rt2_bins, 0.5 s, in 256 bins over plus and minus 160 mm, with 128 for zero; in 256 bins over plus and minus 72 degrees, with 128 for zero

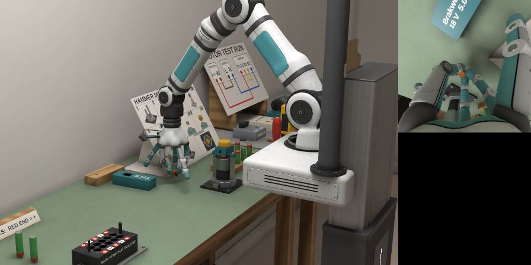R 556 -52 902, -4 3 -100, -26 -97 -1, 9, tips 0 -13 147, 102 -33 138, 6 7 146, -8 12 147, -103 -33 137. Base. Camera -528 1589 1594, 49 -82 -27, -86 -52 0

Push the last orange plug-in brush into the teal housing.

0 103 125 213 123 120 176 255 128 129 127 126 129 129 128 128 128 129 127 127 129 128 130 128 128 128
